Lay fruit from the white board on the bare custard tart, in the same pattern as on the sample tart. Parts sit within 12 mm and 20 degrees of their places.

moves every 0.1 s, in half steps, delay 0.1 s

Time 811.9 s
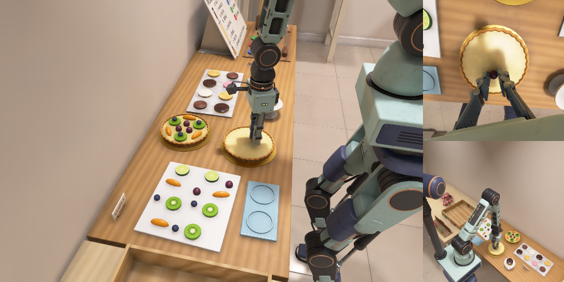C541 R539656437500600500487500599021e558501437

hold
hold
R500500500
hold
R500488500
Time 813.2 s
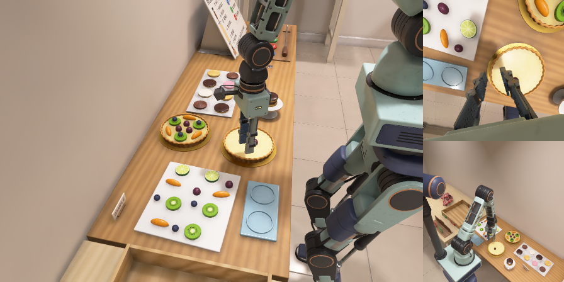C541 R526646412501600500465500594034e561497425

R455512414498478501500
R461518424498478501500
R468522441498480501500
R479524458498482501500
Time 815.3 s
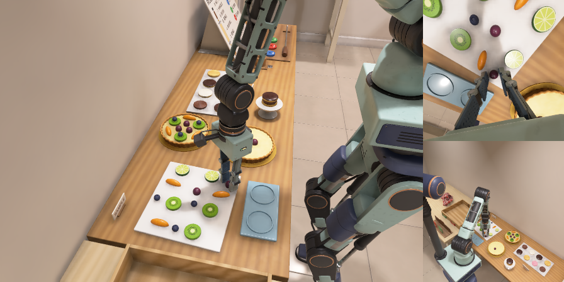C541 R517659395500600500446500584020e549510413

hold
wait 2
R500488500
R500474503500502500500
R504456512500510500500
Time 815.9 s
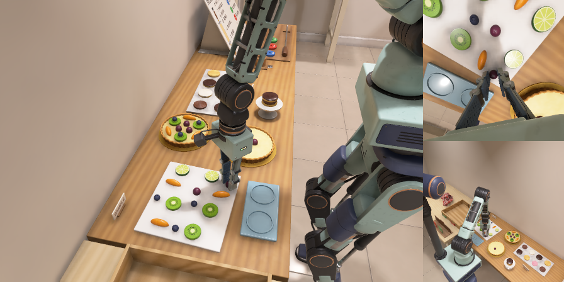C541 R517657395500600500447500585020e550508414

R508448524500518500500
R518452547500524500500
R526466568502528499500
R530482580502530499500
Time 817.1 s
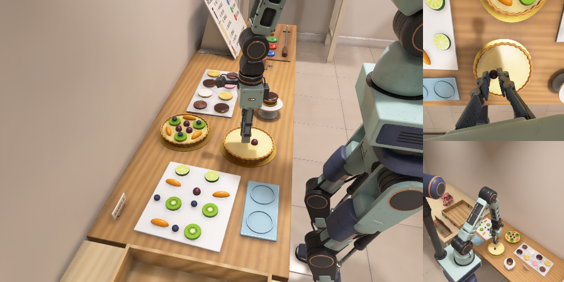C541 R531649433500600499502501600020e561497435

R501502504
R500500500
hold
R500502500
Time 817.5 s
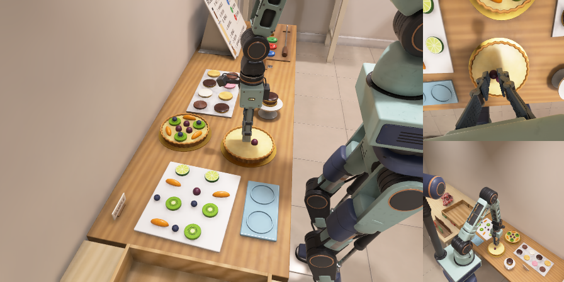C541 R531649435500600500504500600020e561498435

R499514498
R497528500
R498530501
R500524500
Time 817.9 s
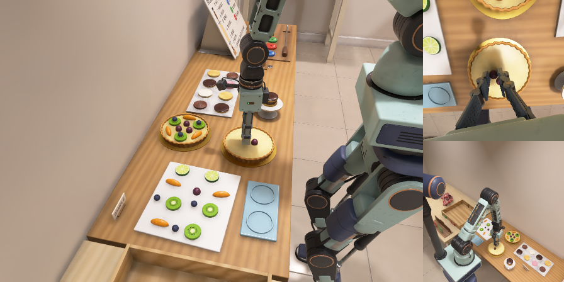C541 R531654435500600500504500600020e557501435

R500514500
R500508500500500500506
hold
hold
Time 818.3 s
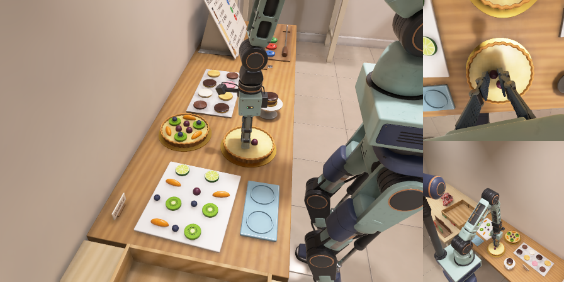C541 R531656435500600500504500600026e556503435

hold
R500498500
R500488500
R498476497500502500500
R488464484500510500500
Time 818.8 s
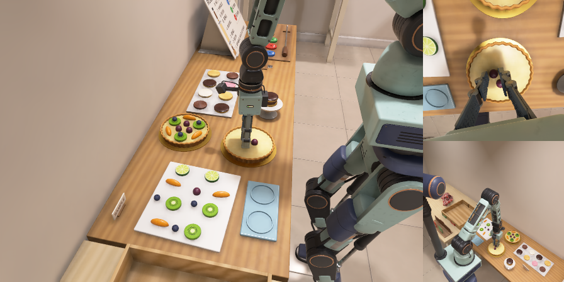C541 R531654434500600500505500600026e558501434

R474460469500516500508
R456468448500524500500
R444480432500528500500
R435490424500528500500
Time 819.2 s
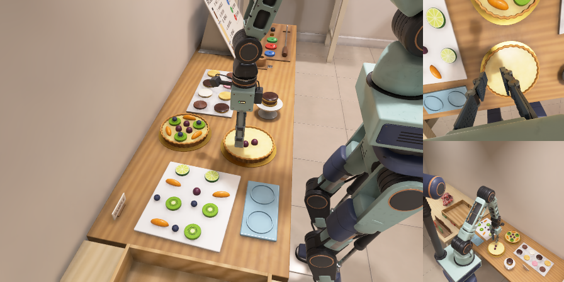C541 R521646422500600500524500597034e560498426

R434496422500528500500e479520446
R436502421500530500500e478526447
R436504421501530502500e478528444
R436508421501530502500
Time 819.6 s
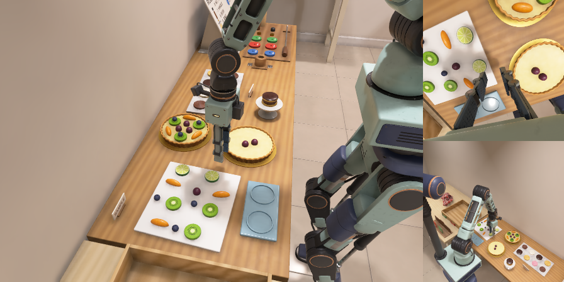C541 R507647404500600500545500589034e555503413

R438512424500528500500
R446518435498528501500
R457522450500528503500
R469522466500524503500
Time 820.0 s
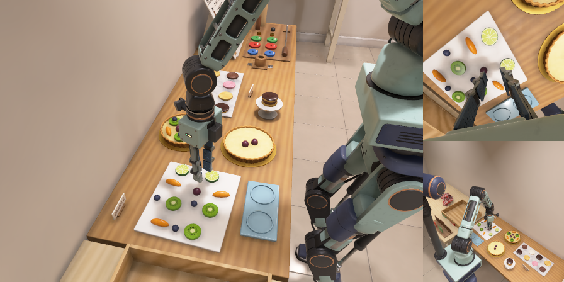C541 R497650392501600500561500579034e550512403

R482520479500518503500
R493512490498510501500
hold
R498498501500500500500
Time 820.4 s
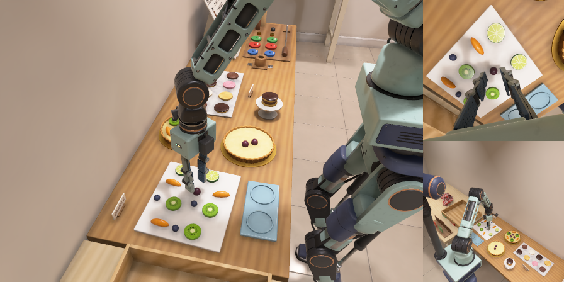C541 R494653389500600500568500574034e548515400

hold
R500500500
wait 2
R502516499
R502530499
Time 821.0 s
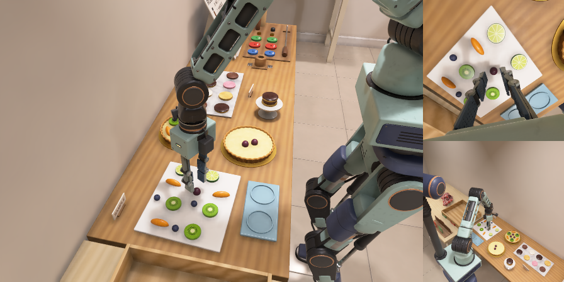C541 R494653389500600500568500574034e548516400

R502532499
R500524500
R503516500
R500508500
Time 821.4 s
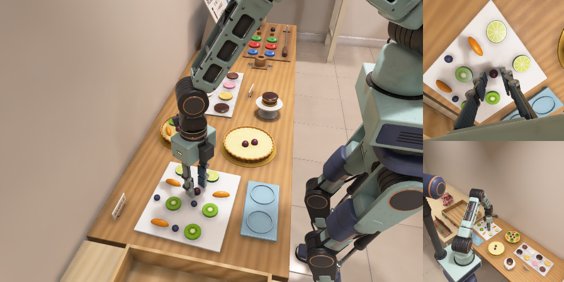C541 R495659389500600500568500574034e546520399

R500502500
hold
R500500500500500500485
hold
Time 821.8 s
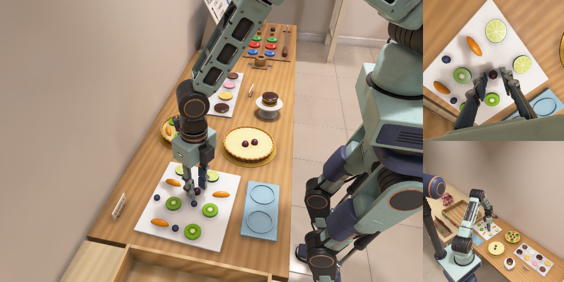C541 R495660389500600500568500574034e546520399

hold
hold
hold
hold
hold
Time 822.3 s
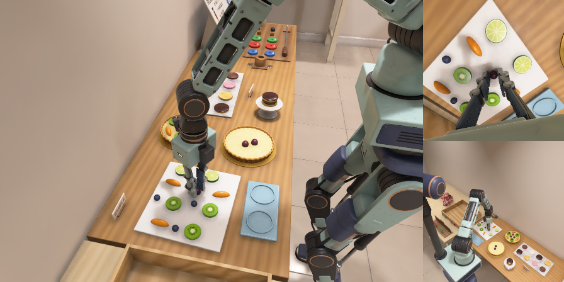C541 R495660389500600500568500574020e546520399

R500488500
R501474502500502500500
R507458510500506500500
R518450524500510500500
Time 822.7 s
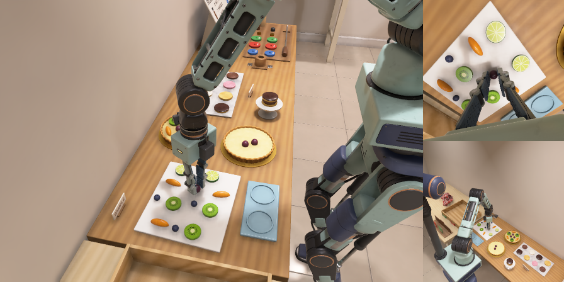C541 R495654390500600500569500572020e548516400

R532452546500516500500
R546464565500518500500
R555480574500520500500
R556492575500520500500
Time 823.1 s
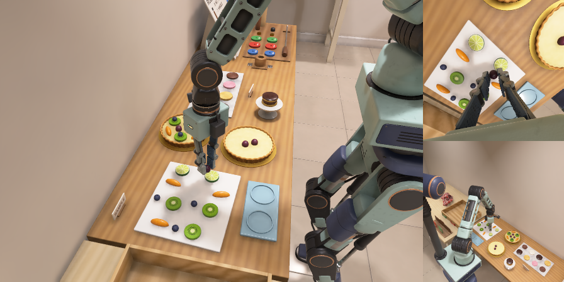C541 R504646402499600500578501563020e554505407

R556498575502518499500
R556498578500518497500
R556500578500520497500
R556502578500520500500
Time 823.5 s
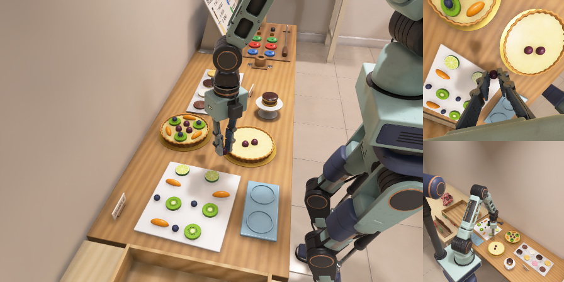C541 R516646419500600500586501551020e558500416

R558504577500518500500
R556504575502518499500
R550508567502518499500
R542510556502518499500
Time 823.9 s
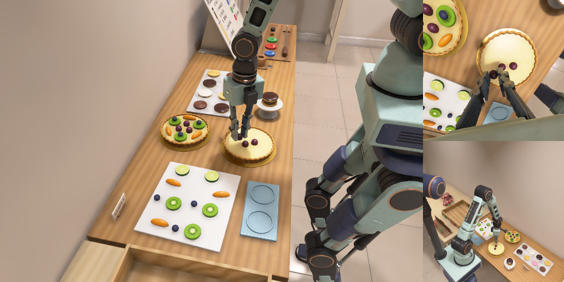C541 R529648437499600500593501537020e561497426

R531510542500516497500
R520510527499512498500
R510506513500506500500
hold
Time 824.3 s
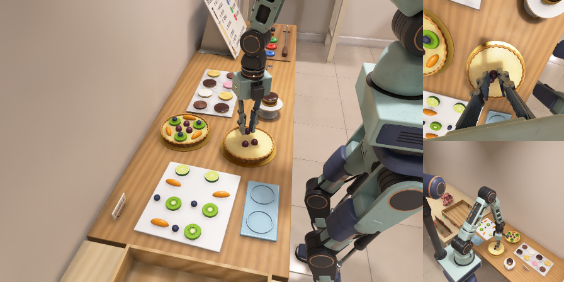C541 R533649442500600499595500530020e561497432

hold
hold
hold
R500516500
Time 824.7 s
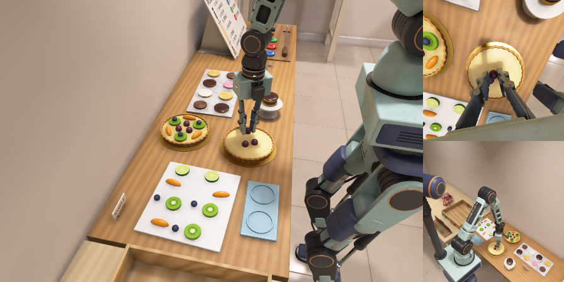C541 R533650442500600500595500530020e561497431

R500530500
R500532500
R499524498500502500500
R502514499
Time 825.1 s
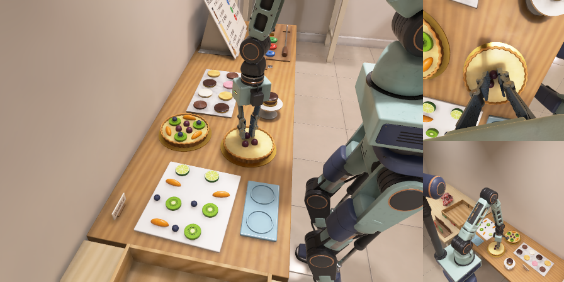C541 R533655442500600500596500530020e556502433

R500508500500500500506
hold
hold
hold
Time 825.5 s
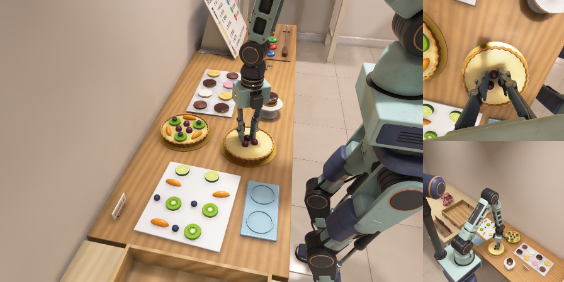C541 R533656442500600500596500530026e556503433

R500498500
R500488500
R498474497
R491464482500498500500
R485460464500496500527
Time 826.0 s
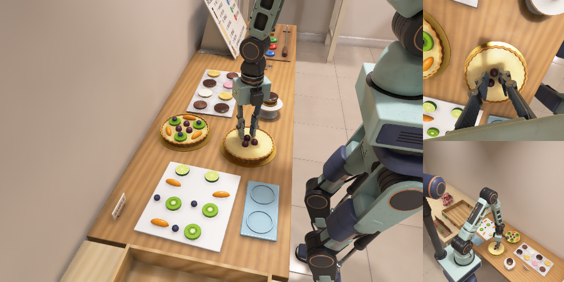C541 R532650439500600500595500531026e559499431

R474468442500496500500
R466480425502496499500
R463492418502494499500
R464496415500494500500
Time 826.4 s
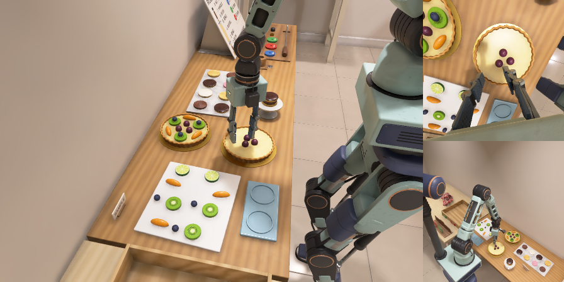C541 R526647425500600500594499534053e560497417

R464498415498494501500
R463500418500494500500
R462502416500494500500
R462502416498494501500
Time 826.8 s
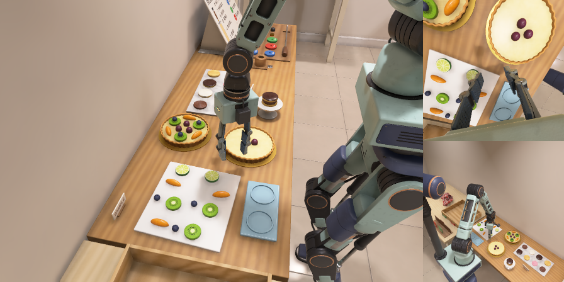C541 R518646407501600500593499538053e560500405

R465504416498494501500
R465506416
R462510416501494502500
R463512418
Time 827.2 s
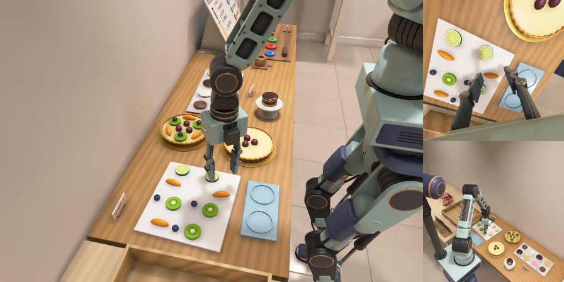C541 R509648386500600501591499542053e558506393

R468516427498494501500
R473520440498494501500
R480520457498494501500
R490516473
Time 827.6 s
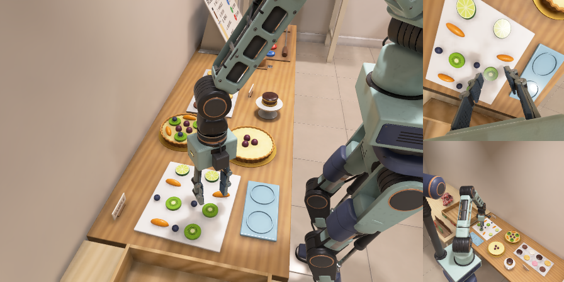C541 R504651375500600501589500545053e556513386

R495510486
hold
hold
hold
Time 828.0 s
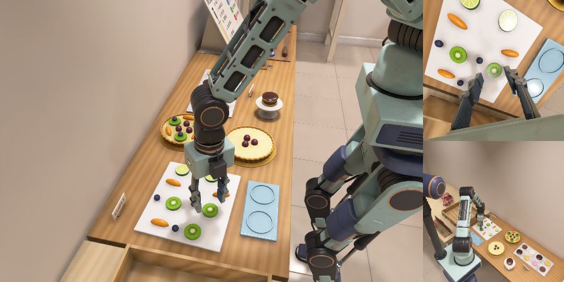C541 R504653373500600500589500546053e556514385

hold
hold
R501514502
R502528503
R501530502
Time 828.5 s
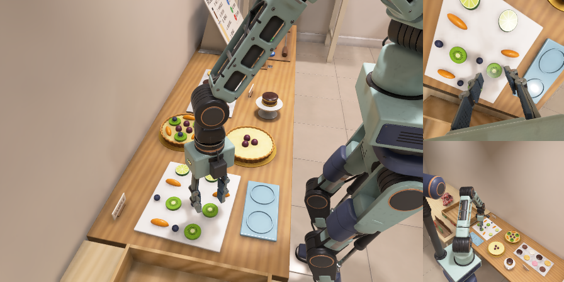C541 R504655373500600500589500545053e554516385

R500524500
R502516499
R502508499
R500502500
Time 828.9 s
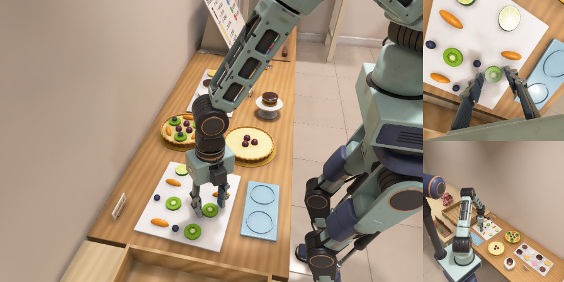C541 R504659373500600500589500545053e553518384

hold
R501500502500500500480
hold
R500500500
hold
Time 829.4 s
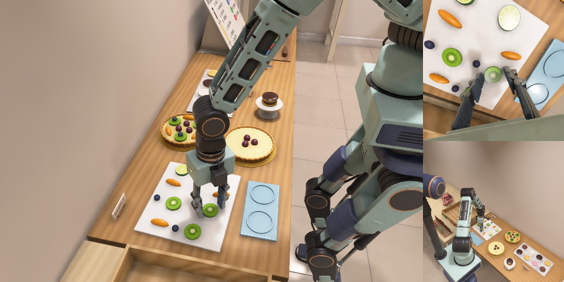C541 R504659373500600500589500545041e553518384

hold
hold
R500494500
R500482500
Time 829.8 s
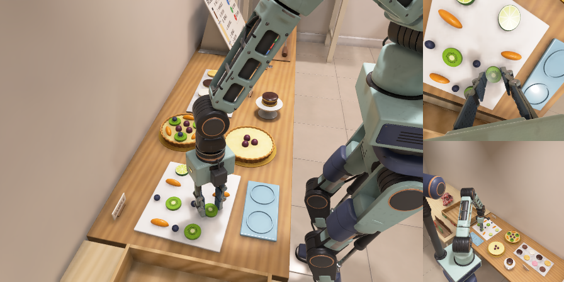C541 R504659373500600500589500545036e553518384

R502466506
R510452517
R524450535
R536460555
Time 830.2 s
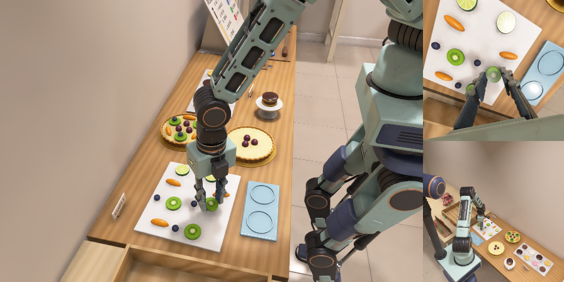C541 R506651376500600500589500546035e557510388

R544474569
R548486574
R550492577
R550496577
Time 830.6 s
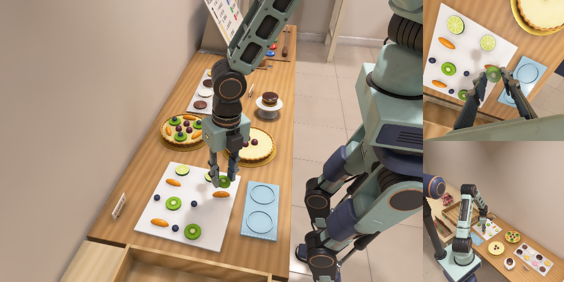C541 R517646393499600500589501546035e561501397

R549500576
R551502574
R552502576
R549504576
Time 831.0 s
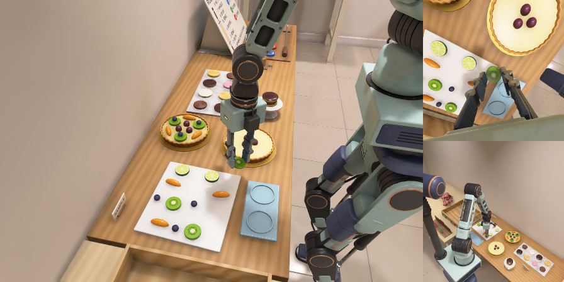C541 R526646408499600500589501546035e563496408

R546506571
R542508563
R534508549
R524510535500500497500
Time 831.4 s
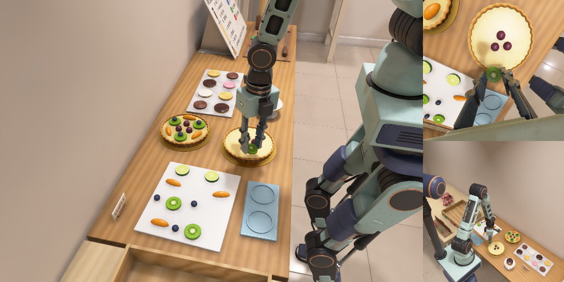C541 R536648422499600500589501546035e563495419

R513508520
hold
R501500502
hold
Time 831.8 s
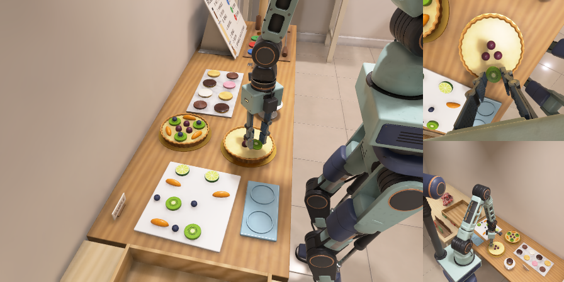C541 R538649426500600500589500546035e562496421

hold
R500516500
R500530500
R500532500
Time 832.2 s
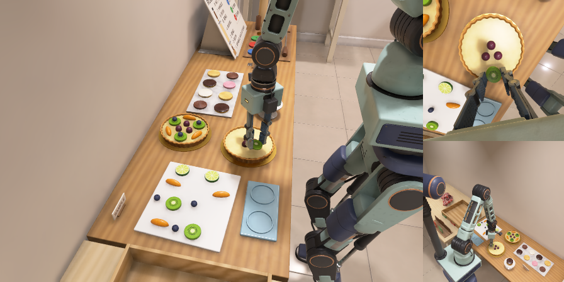C541 R538651426500600500589499546035e559498422

R500524500
R501514502
R500508500500500503512
hold
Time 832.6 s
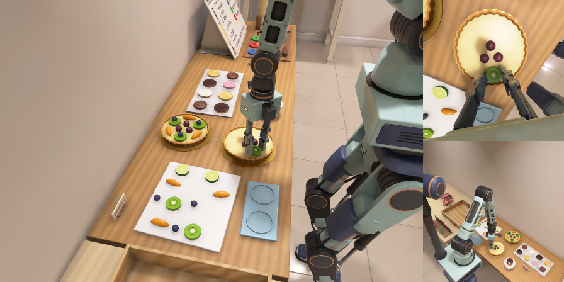C541 R538656426500600500589500546035e556501423

R500500500500500500500
hold
R500498500
R500488500
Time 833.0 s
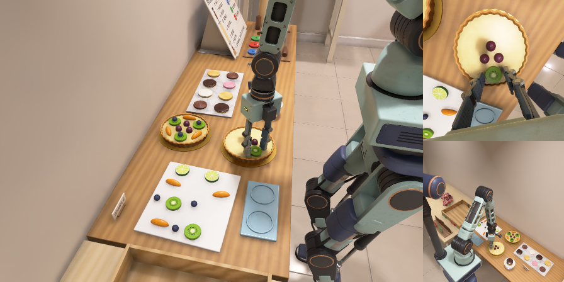C541 R538656426500600500589500546047e556501423

R498476497
R490464483500496500500
R478460467500492500507
R461468444500490500500
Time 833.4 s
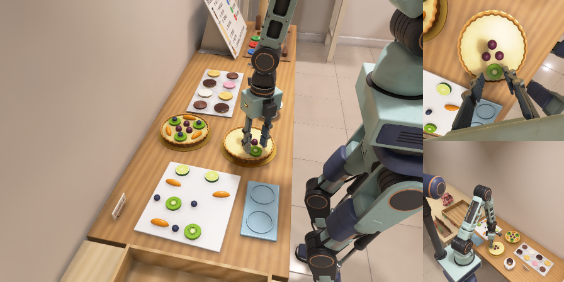C541 R536650424500600500588500547047e562496419

R449480426500490500500e506500445
R445492416502490499500e496512445
R444498415500488500500e491518444
R442500413500488500500e489522446
